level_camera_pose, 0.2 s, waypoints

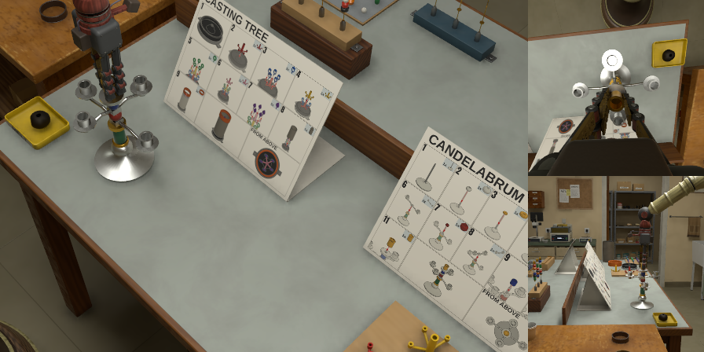R -306 1138 1139, 0 100 1, -66 0 75, 26. Camera 1382, 1 78 62, 100 -1 0
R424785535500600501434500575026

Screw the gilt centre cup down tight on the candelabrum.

R424785535500600501433500575040
